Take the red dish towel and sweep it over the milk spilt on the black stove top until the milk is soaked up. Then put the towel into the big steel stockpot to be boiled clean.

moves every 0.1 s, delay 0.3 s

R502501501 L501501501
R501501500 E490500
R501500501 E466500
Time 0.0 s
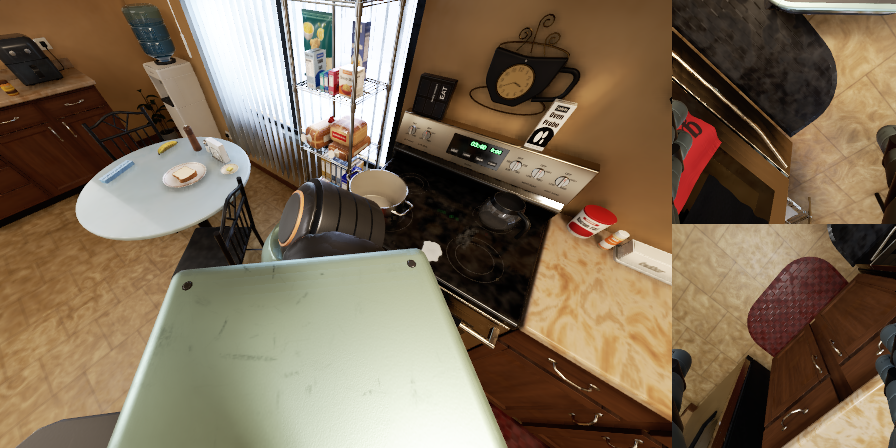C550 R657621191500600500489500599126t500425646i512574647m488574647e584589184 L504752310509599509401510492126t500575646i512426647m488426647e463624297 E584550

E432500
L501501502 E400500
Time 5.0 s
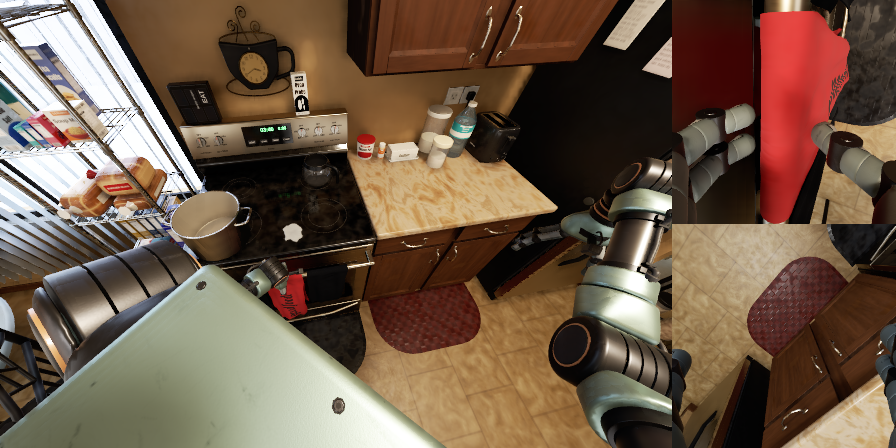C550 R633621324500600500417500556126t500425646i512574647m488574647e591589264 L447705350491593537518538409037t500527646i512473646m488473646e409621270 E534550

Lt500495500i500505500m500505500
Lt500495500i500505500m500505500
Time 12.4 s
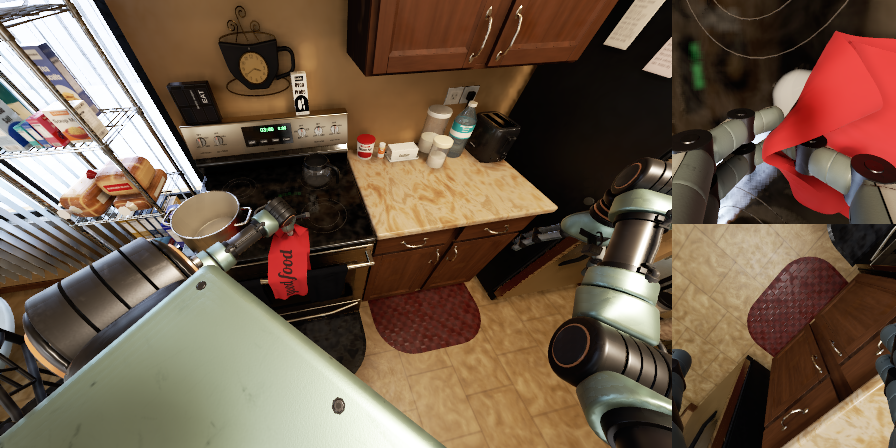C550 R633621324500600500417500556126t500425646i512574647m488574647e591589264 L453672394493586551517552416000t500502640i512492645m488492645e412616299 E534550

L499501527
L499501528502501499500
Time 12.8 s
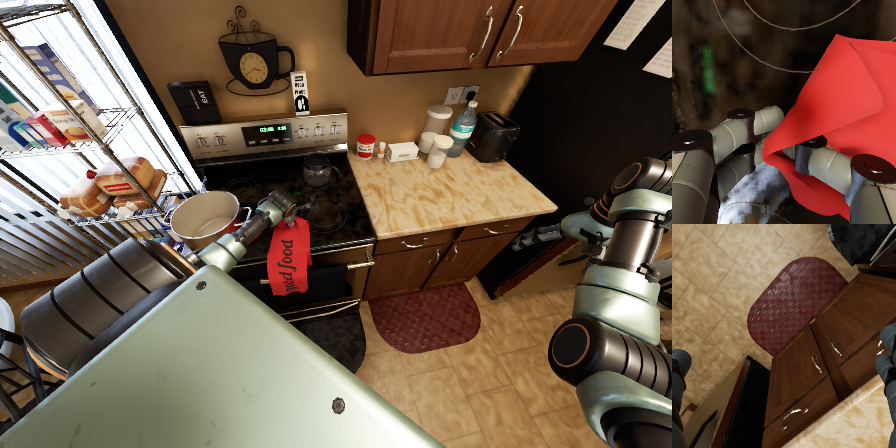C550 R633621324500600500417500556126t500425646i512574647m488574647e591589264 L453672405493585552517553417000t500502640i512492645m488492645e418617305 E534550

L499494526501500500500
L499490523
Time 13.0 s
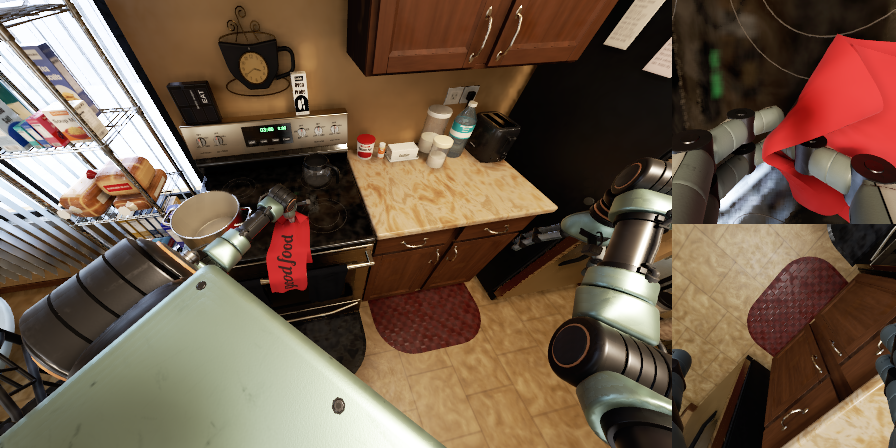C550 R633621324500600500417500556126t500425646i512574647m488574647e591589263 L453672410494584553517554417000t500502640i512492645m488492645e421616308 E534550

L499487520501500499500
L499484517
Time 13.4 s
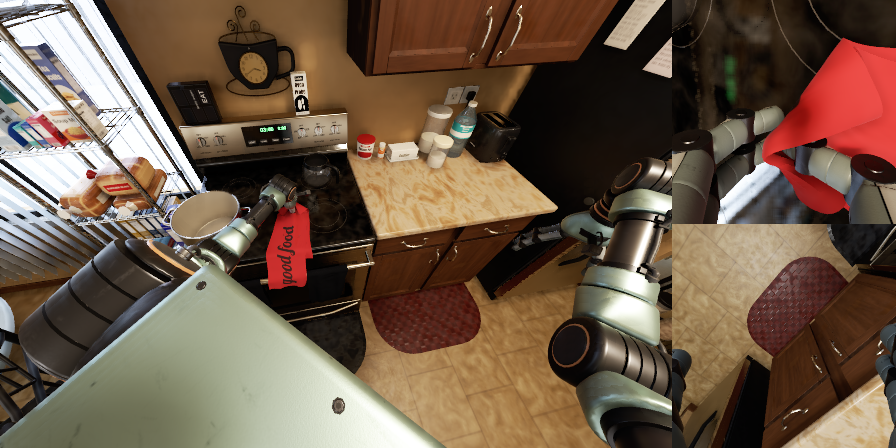C550 R633621324500600500417500556126t500425646i512574647m488574647e590589263 L453669420494584554517554418000t500502640i512492645m488492645e427614315 E534550

L499480509501501500500
L500479508501501500500
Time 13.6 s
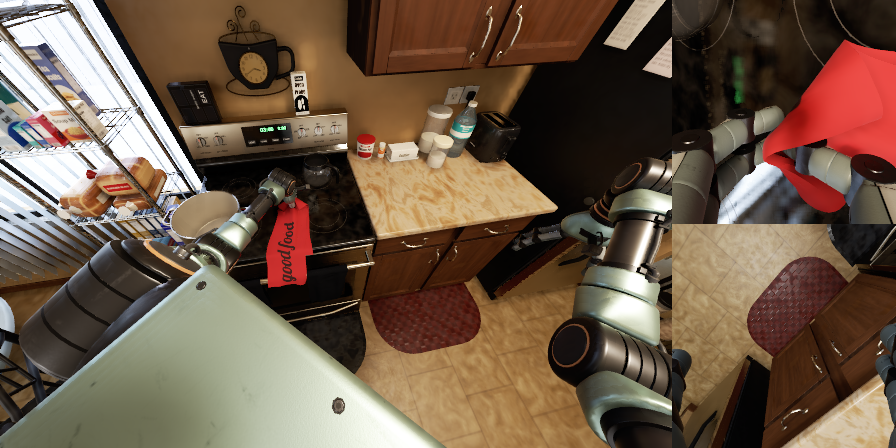C550 R633621324500600500417500556126t500425646i512574647m488574647e590589263 L453665423495584555518555418000t500502640i512492645m488492645e427613318 E534550

L500479507501500499500
L499480507501500499500
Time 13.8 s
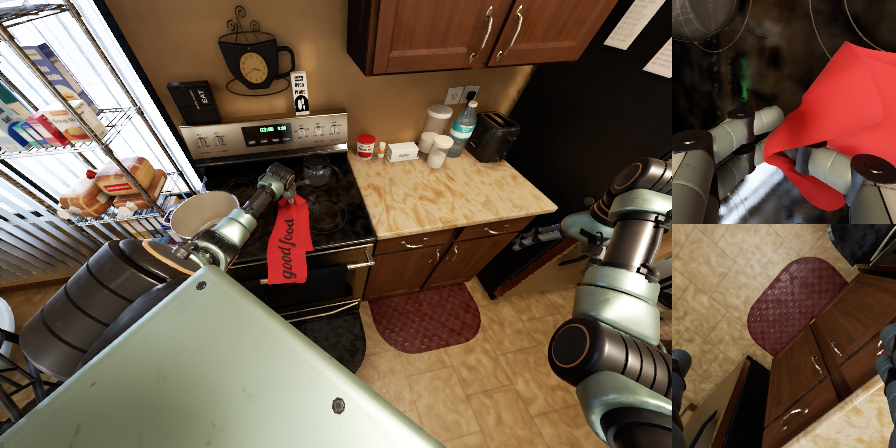C550 R633621324500600500417500556126t500425646i512574647m488574647e591589263 L452660425495583555518555418000t500502640i512492645m488492645e427611319 E534550

L499479507
L500479507
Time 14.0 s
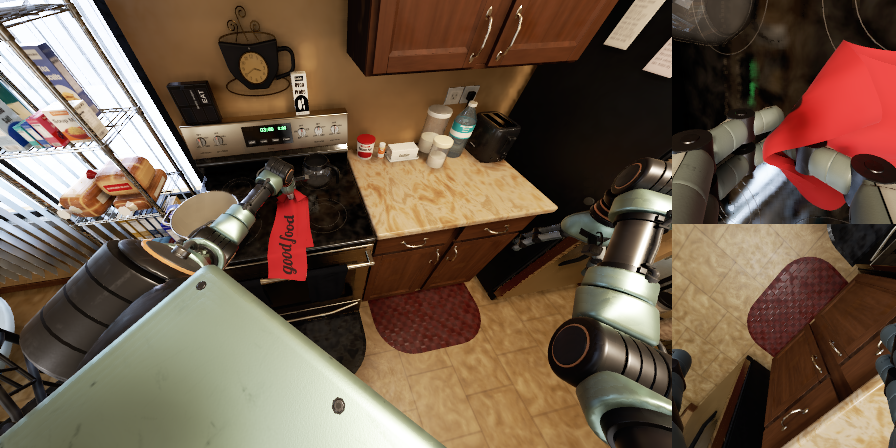C550 R633621324500600500417500556126t500425646i512574647m488574647e591589263 L453655426496583556517556419000t500502640i512492645m488492645e426610320 E534550

L500479507501500499500
L500480506
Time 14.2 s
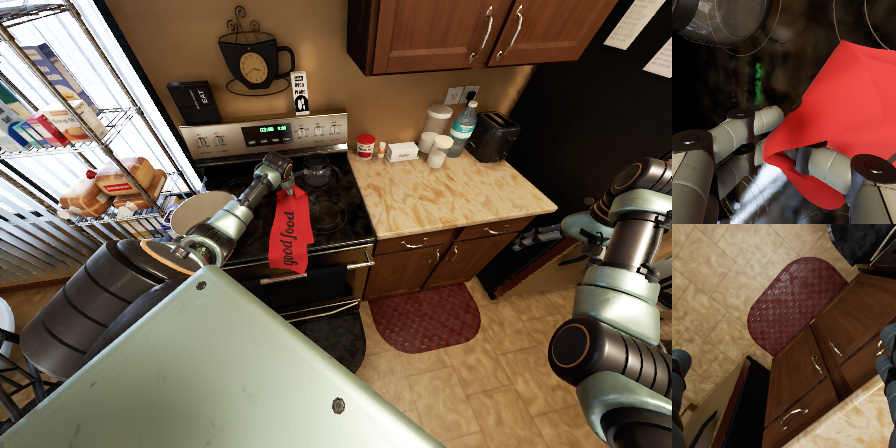C550 R633621324500600500417500556126t500425646i512574647m488574647e591589263 L452651427496582557517556419000t500502640i512492645m488492645e425609322 E534550

L499479506
L499478505
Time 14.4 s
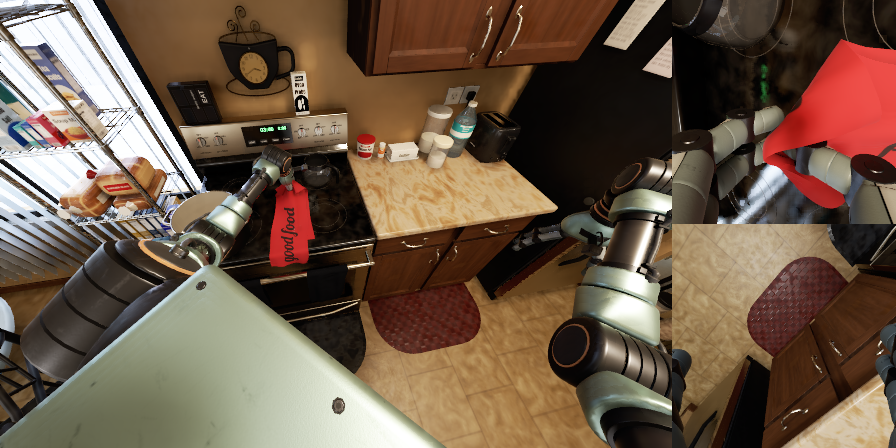C550 R633621324500600500417500556126t500425646i512574647m488574647e591589263 L453646429496582557517557419000t500502640i512492645m488492645e425607323 E534550

L499479505501501500500
L500479504
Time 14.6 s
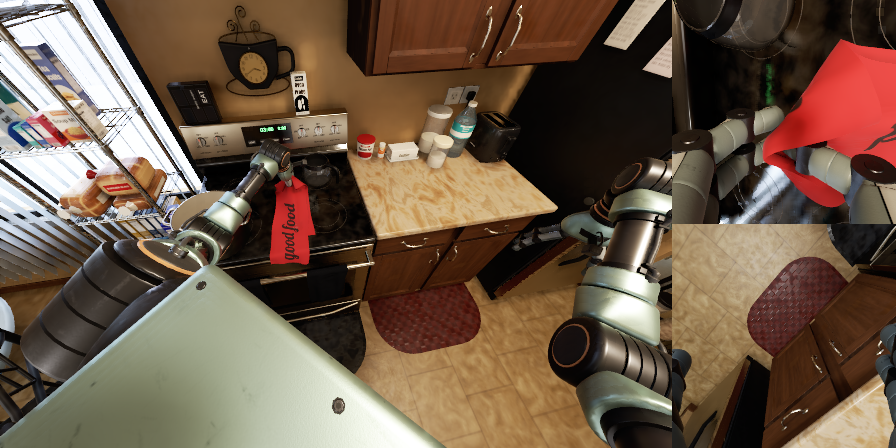C550 R633621324500600500417500556126t500425646i512574647m488574647e591589263 L452641429497582558518557420000t500502640i512492645m488492645e424606324 E534550

L500476504501500499500
L500474504
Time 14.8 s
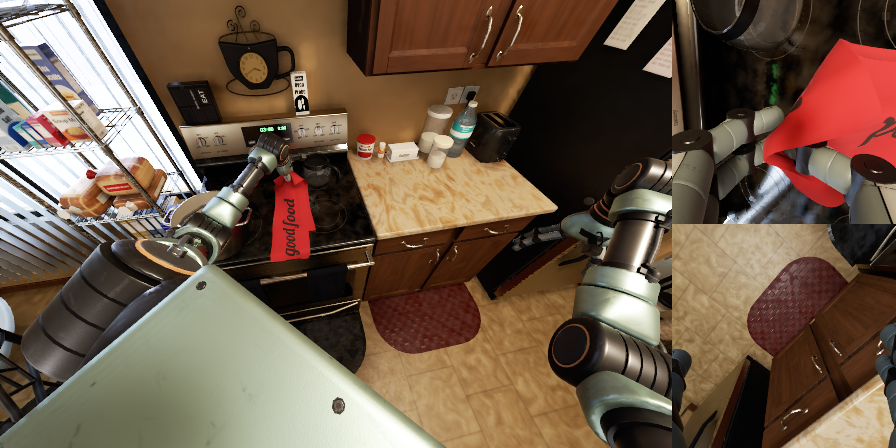C550 R633621324500600500417500556126t500425646i512574647m488574647e591589263 L452636430497582558518557420000t500502640i512492645m488492645e423604325 E534550

L499476503
L499476502
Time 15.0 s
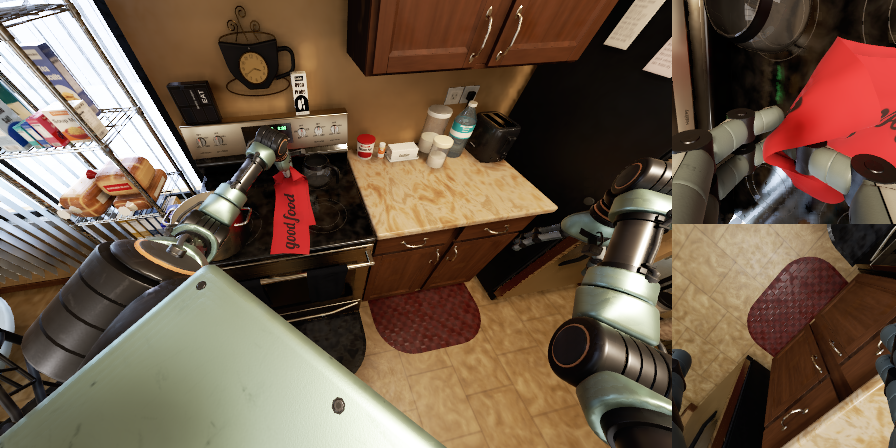C550 R633621324500600500417500556126t500425646i512574647m488574647e591589263 L452631431498581559517558420000t500502640i512492645m488492645e423602326 E534550

L500476501500500499500
L500475501
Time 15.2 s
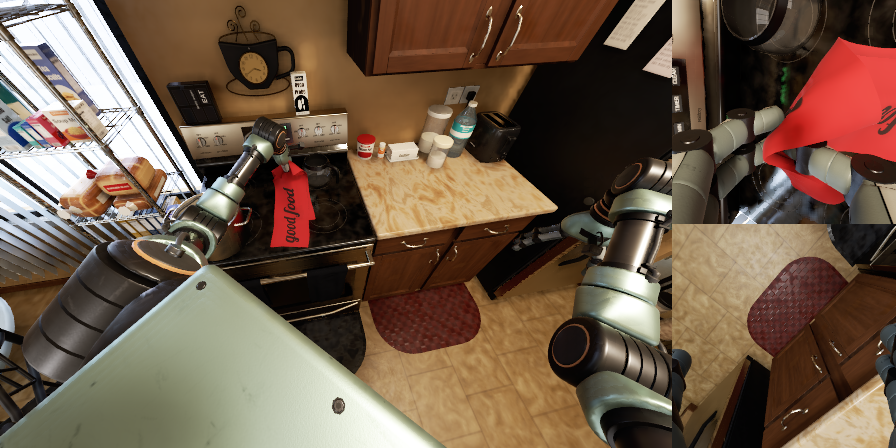C550 R633621324500600500417500556126t500425646i512574647m488574647e591589263 L452625431498581559518558421000t500502640i512492645m488492645e422600328 E534550

L499475502501500500500
L499476502
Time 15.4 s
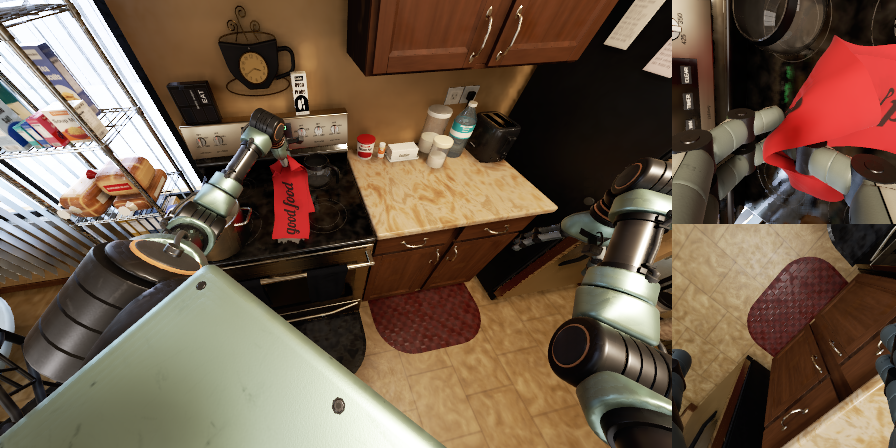C550 R633621324500600500417500556126t500425646i512574647m488574647e591589263 L452620431498581559518558421000t500502640i512492645m488492645e421598329 E534550

L500476501
L500475501500500499500
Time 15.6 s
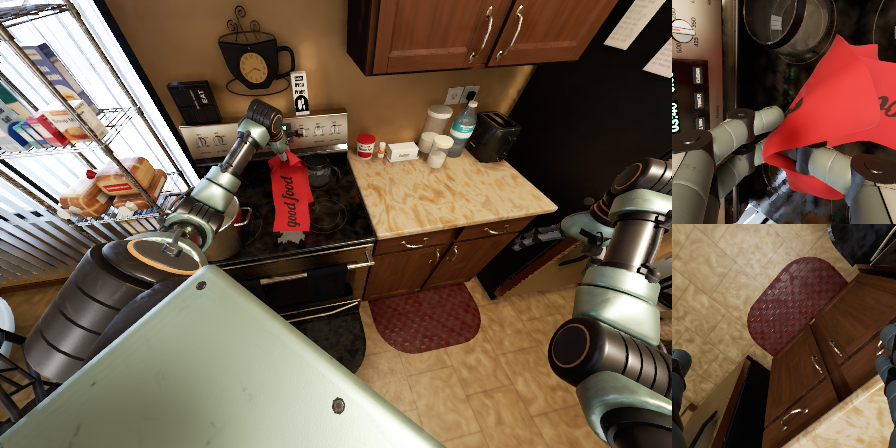C550 R633621324500600500417500556126t500425646i512574647m488574647e591589263 L452614431499581559518558421000t500502640i512492645m488492645e421596330 E534550

L500475501
L499475502501500500500
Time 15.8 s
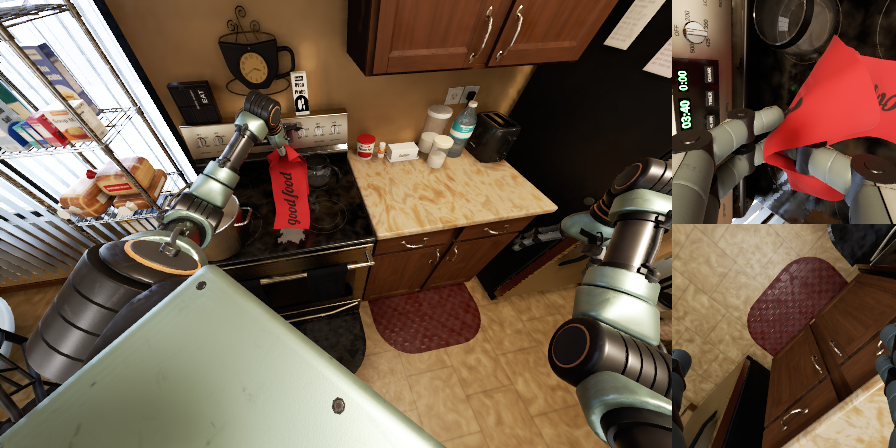C550 R633621324500600500417500556126t500425646i512574647m488574647e591589263 L452609431498580560518559421000t500502640i512492645m488492645e421594331 E534550

L499476502501500500500
L499475501
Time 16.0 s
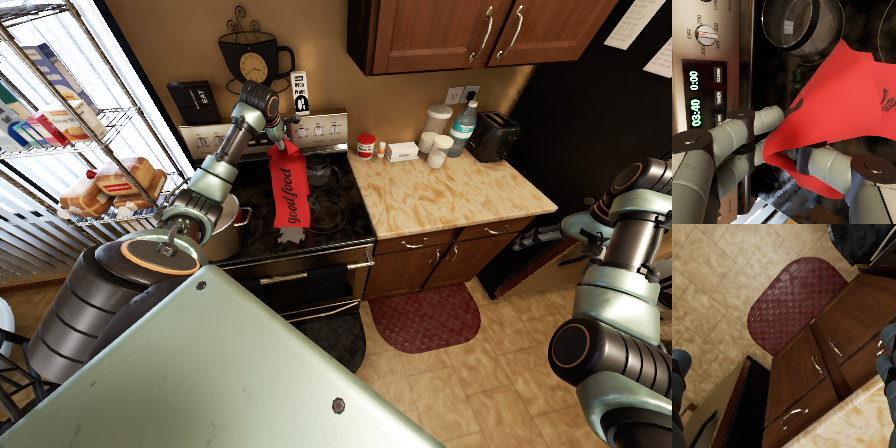C550 R633621324500600500417500556126t500425646i512574647m488574647e591589263 L452603431499580560519559421000t500502640i512492645m488492645e421592333 E534550

L499475501
L498476501501500499500
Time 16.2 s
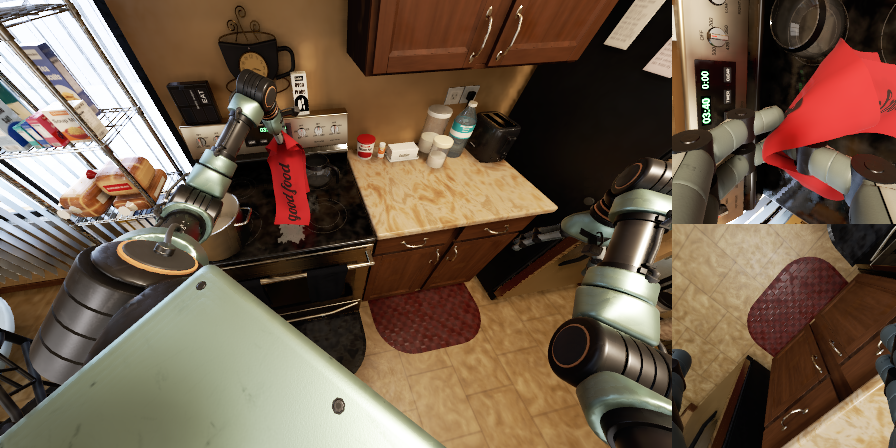C550 R633621324500600500417500556126t500425646i512574647m488574647e591589263 L452598430499580560519559422000t500502640i512492645m488492645e421591334 E534550

L496476501
L492476500
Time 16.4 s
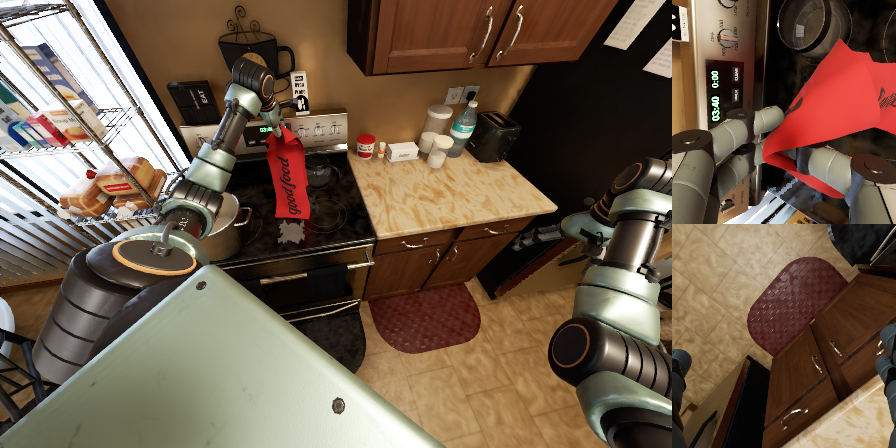C550 R633621324500600500417500556126t500425646i512574647m488574647e591589263 L452591430499579561519560422000t500502640i512492645m488492645e422589336 E534550

L488474499501500500500
L482471498
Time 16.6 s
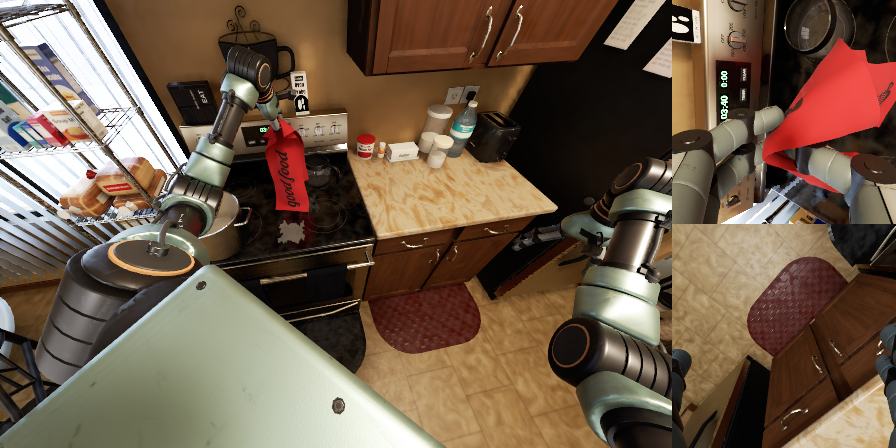C550 R633621324500600500417500556126t500425646i512574647m488574647e590589263 L451586430500579561519560423000t500502640i512492645m488492645e422586337 E534550

L476468497502500501500
L471467496502500501500
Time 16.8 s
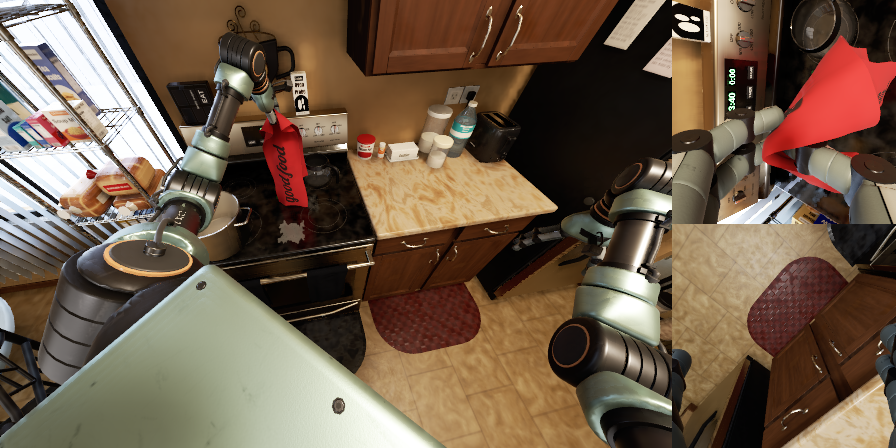C550 R633621324500600500417500556126t500425646i512574647m488574647e591589263 L450580430500579562519560423000t500502640i512492645m488492645e422584338 E534550

L469468495502500501500
L469469495502500500500
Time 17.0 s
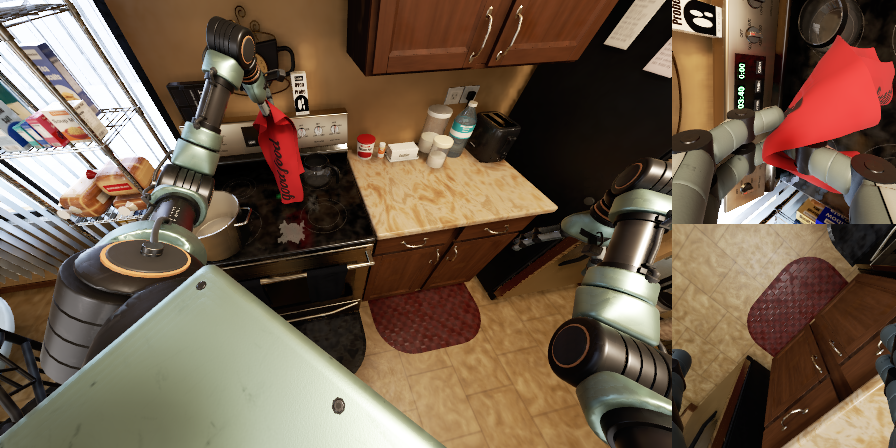C550 R633621324500600500417500556126t500425646i512574647m488574647e590589263 L447575429500578562519561423000t500502640i512492645m488492645e420580339 E534550

L469469495502500500500
L469469496502500501500i500522488
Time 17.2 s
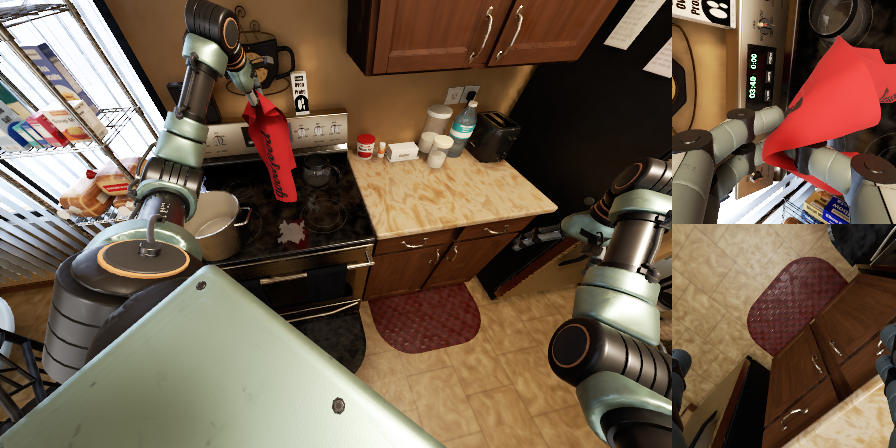C550 R633621324500600500417500556126t500425646i512574647m488574647e591589263 L439566427499577564519563424000t500502640i512492645m488492645e416576338 E534550

L470470496
L470470496502500501500
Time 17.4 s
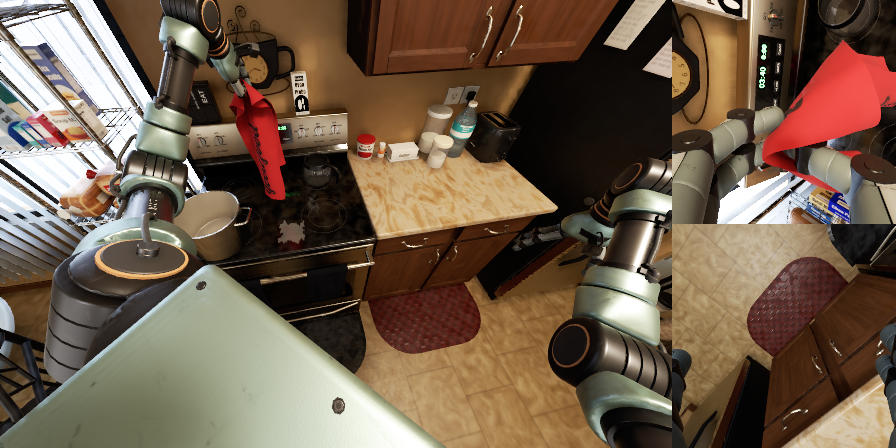C550 R633621324500600500417500556126t500425646i512574647m488574647e591589263 L433559426499576565519564426000t500502640i512492645m488492645e411571337 E534550

L473473497
L476476497502500501500
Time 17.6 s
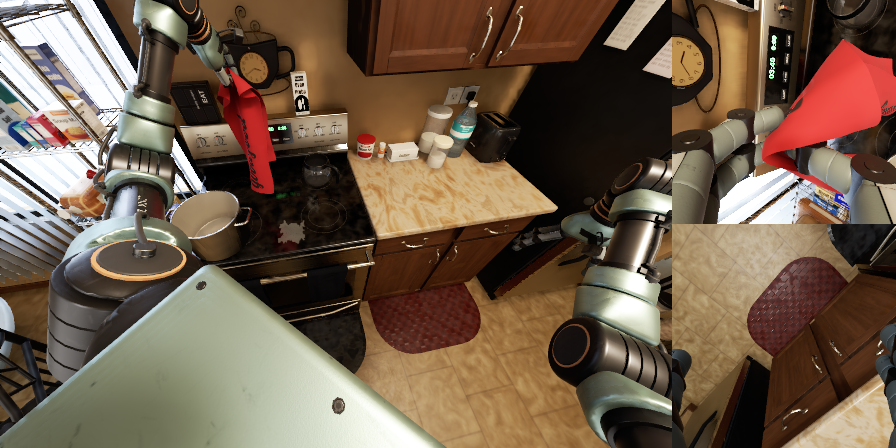C550 R633621324500600500417500556126t500425646i512574647m488574647e591589263 L426552424498575566518565426000t500502640i512492645m488492645e408567336 E534550

L481481498
L484486499
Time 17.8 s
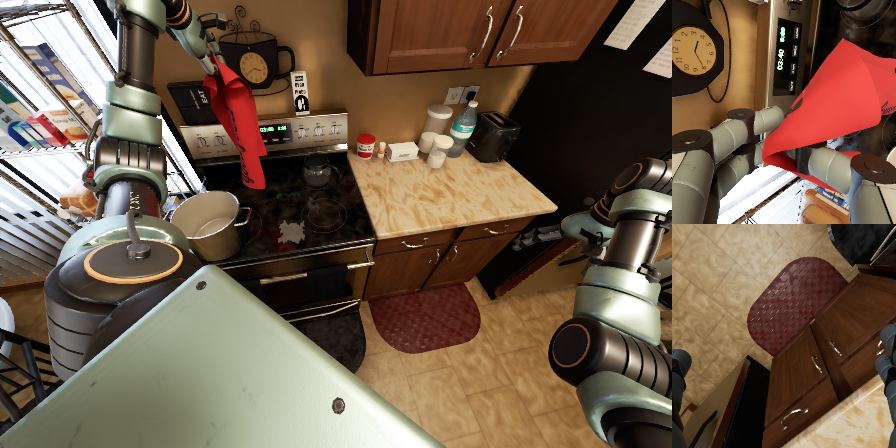C550 R633621324500600500417500556126t500425646i512574647m488574647e591589263 L420545423498574567518566427000t500502640i512492645m488492645e406564335 E534550

L489490501
L494495502
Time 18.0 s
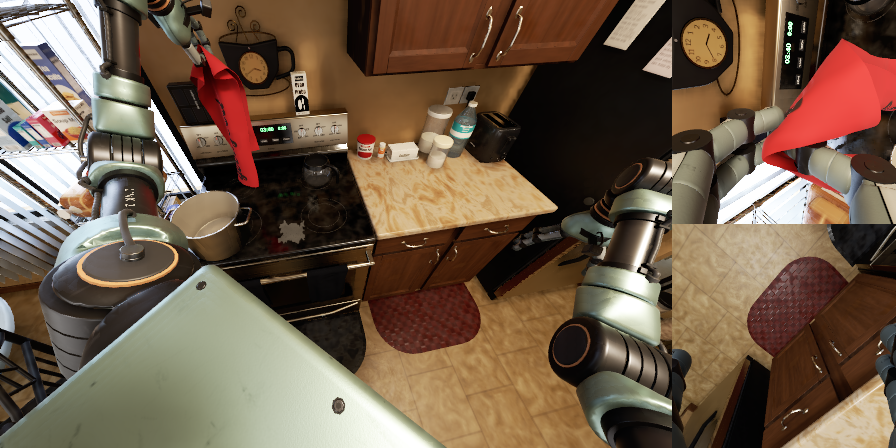C550 R633621324500600500417500556126t500425646i512574647m488574647e591589263 L415540422498573568517567428000t500502640i512492645m488492645e406561336 E534550

hold
hold
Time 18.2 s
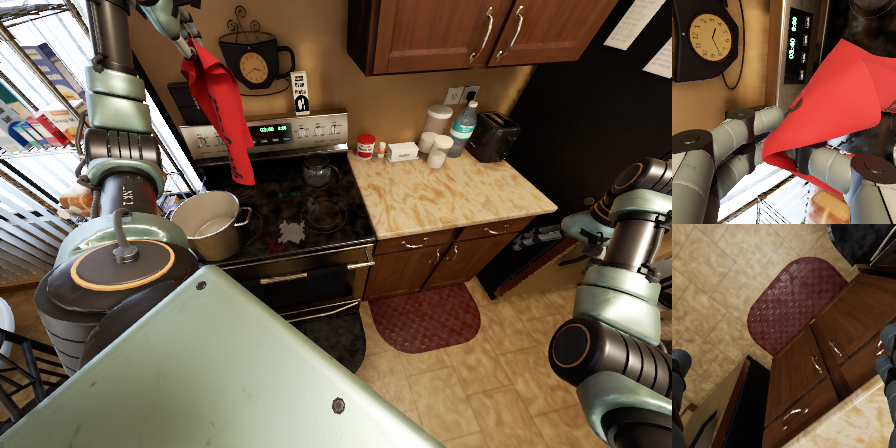C550 R633621324500600500417500556126t500425646i512574647m488574647e591589263 L413538421498573568517567428000t500502640i512492645m488492645e407559336 E534550

hold
hold
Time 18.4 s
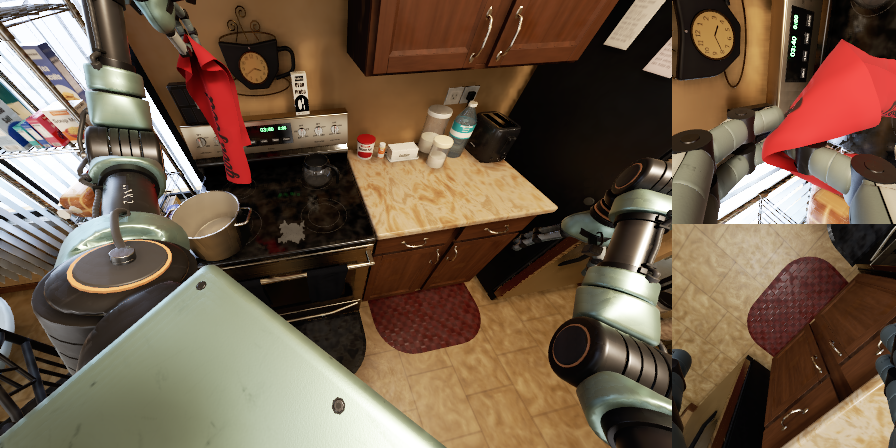C550 R633621324500600500417500556126t500425646i512574647m488574647e591589263 L411536421498573568517567428000t500502640i512492645m488492645e408559337 E534550

L500502503
L499502505
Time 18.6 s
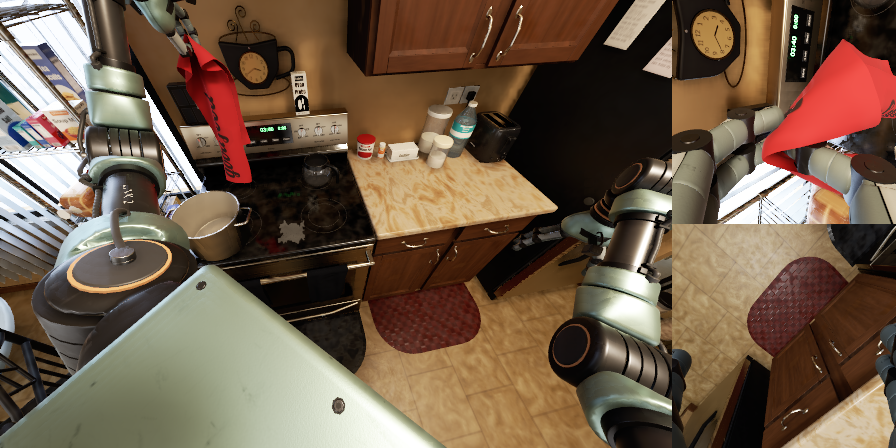C550 R633621324500600500417500556126t500425646i512574647m488574647e591589263 L411536421498573568517567428000t500502640i512492645m488492645e408559337 E534550

hold
hold
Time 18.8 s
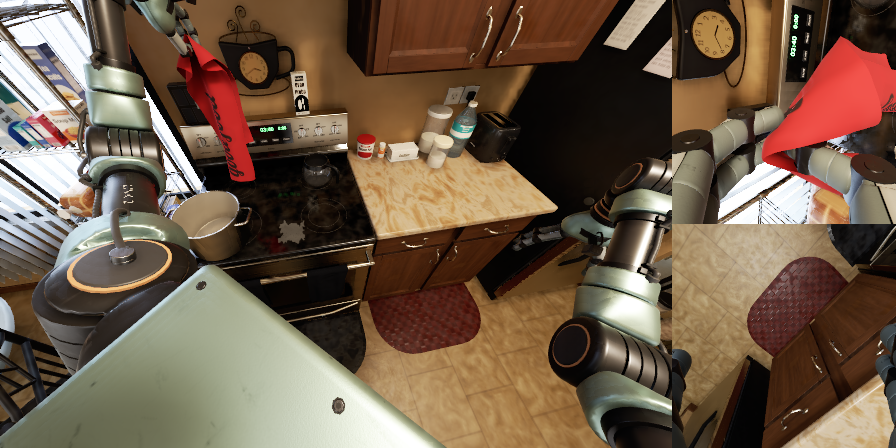C550 R633621324500600500417500556126t500425646i512574647m488574647e591589263 L411536421498573568517567428000t500502640i512492645m488492645e408559337 E534550

hold
hold
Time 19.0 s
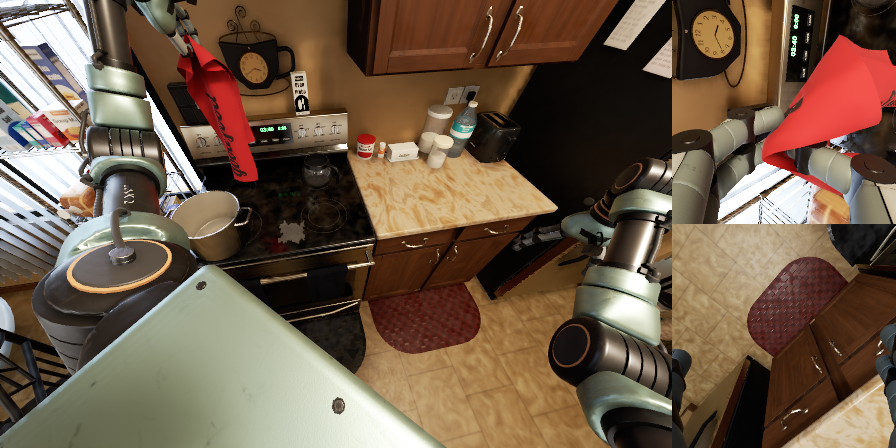C550 R633621324500600500417500556126t500425646i512574647m488574647e591589263 L411536422498573568517567428000t500502640i512492645m488492645e408559337 E534550

hold
hold
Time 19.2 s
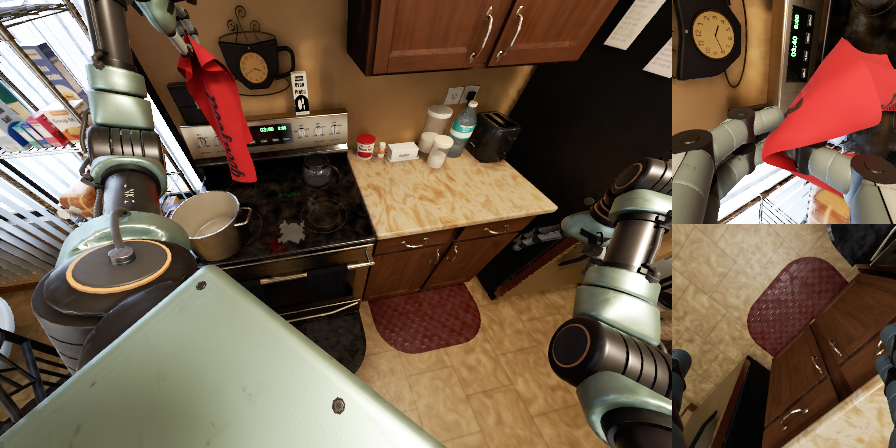C550 R633621324500600500417500556126t500425646i512574647m488574647e591589263 L411536422498573568517567428000t500502640i512492645m488492645e408559337 E534550

hold
hold
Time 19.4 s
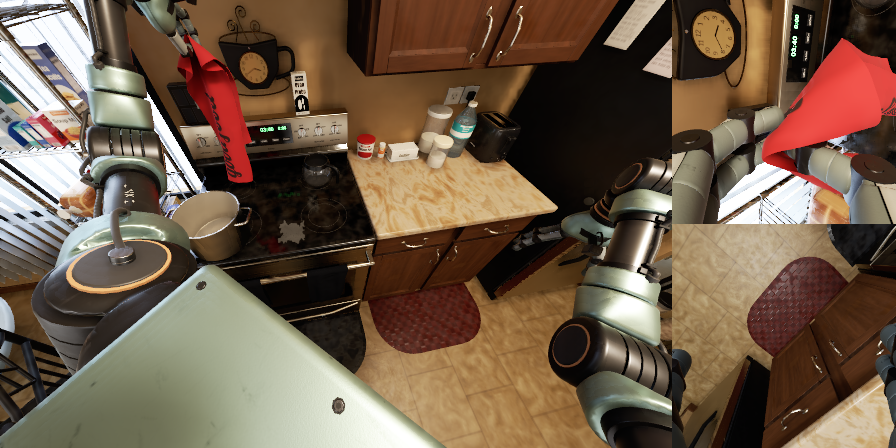C550 R633621324500600500417500556126t500425646i512574647m488574647e591589263 L411536422498573568517567428000t500502640i512492645m488492645e408559337 E534550

hold
hold
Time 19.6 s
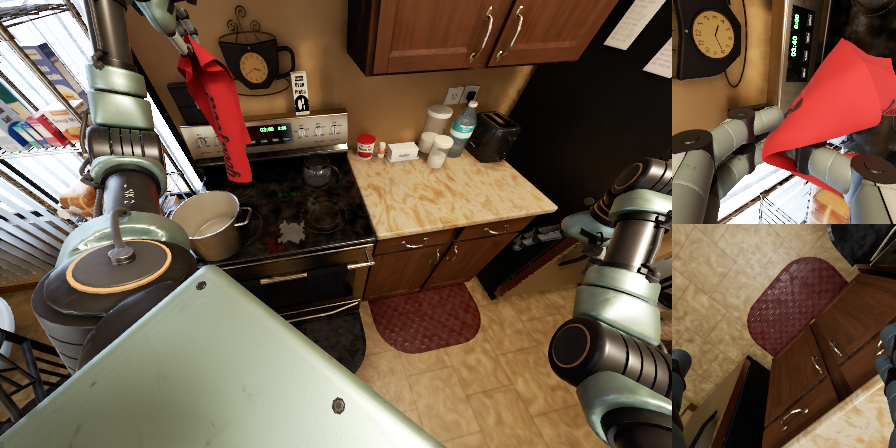C550 R633621324500600500417500556126t500425646i512574647m488574647e591589263 L411536422498573568517567428000t500502640i512492645m488492645e408559337 E534550

hold
hold
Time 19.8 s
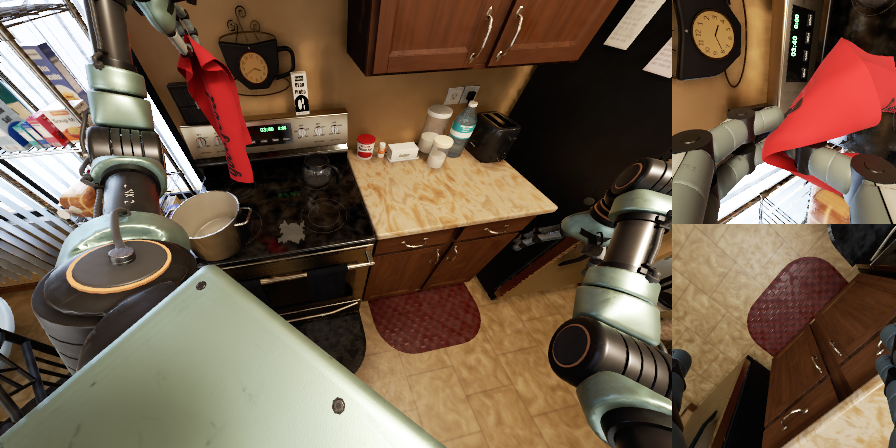C550 R633621324500600500417500556126t500425646i512574647m488574647e591589263 L411536422498573568517567428000t500502640i512492645m488492645e408559337 E534550

hold
hold
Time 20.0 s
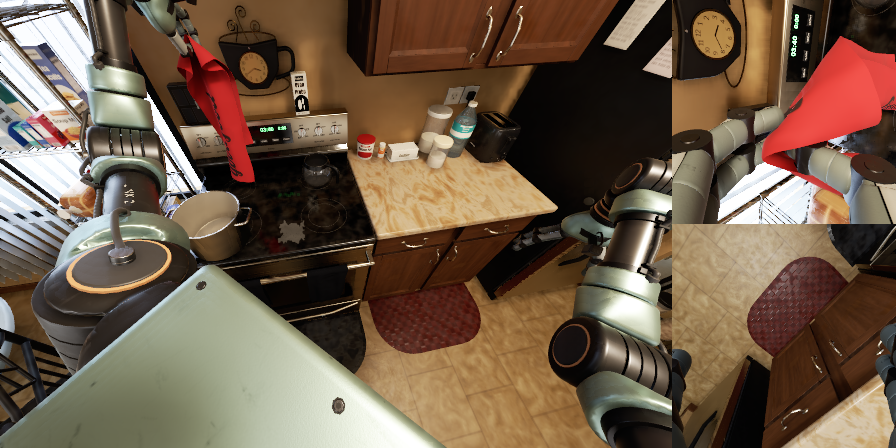C550 R633621324500600500417500556126t500425646i512574647m488574647e591589263 L411536422498573568517567428000t500502640i512492645m488492645e408559337 E534550

hold
hold
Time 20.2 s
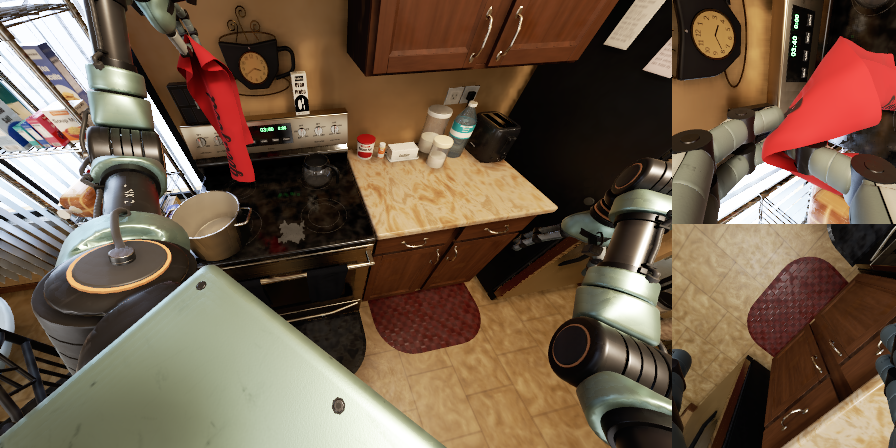C550 R633621324500600500417500556126t500425646i512574647m488574647e591589263 L411536422498573568517567428000t500502640i512492645m488492645e408559337 E534550

hold
hold
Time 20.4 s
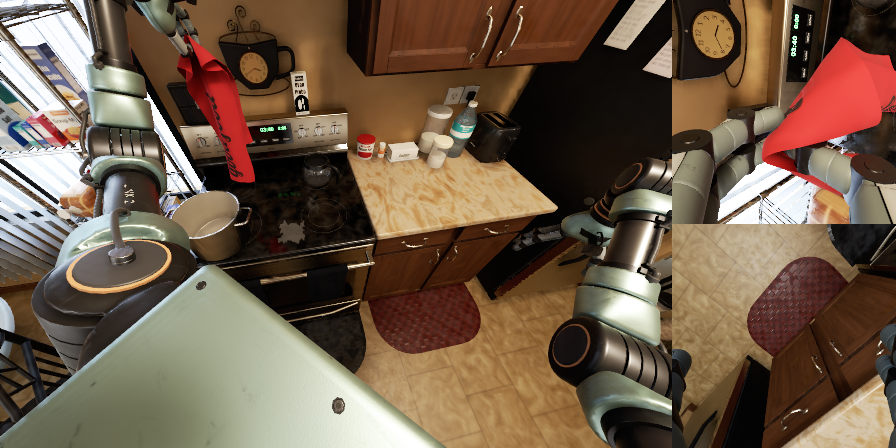C550 R633621324500600500417500556126t500425646i512574647m488574647e591589263 L411536422498573568517567428000t500502640i512492645m488492645e408559337 E534550

hold
hold
